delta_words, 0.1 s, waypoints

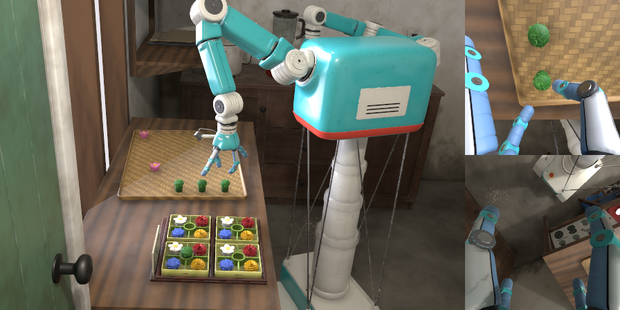R 337 512 1926, 0 100 0, -94 0 -33, 126, tips 0 -73 123, 72 0 123, 0 72 123, -72 0 123. L 12 700 1379, 0 100 1, -72 -1 69, 38, tips 0 25 123, 94 0 110, 0 -26 123, -96 0 108. Base. Camera 792, 2 43 90, 100 -5 0

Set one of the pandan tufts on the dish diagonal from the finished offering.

R right 0 L right 2 down 11 open 5t500504500i503500497m500496500r500500500 B499500500
